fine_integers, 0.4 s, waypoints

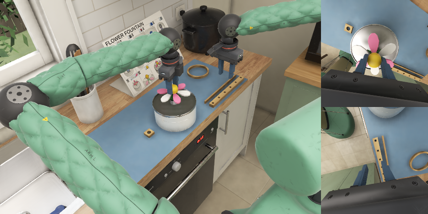R 657 -234 166, 0 0 -100, 94 34 0, 39. L 676 7 176, 0 -1 -100, 56 -83 1, 36. Camera -57 337 799, 70 -26 -67, -42 -90 -10
65722,-23429,16609,18024,25700,15,3870,67559,729,17594,29950,9246,-20,3650

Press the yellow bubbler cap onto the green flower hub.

65866,-23446,16505,18020,25710,-11,3870,67622,791,17236,29844,9646,-7,2679
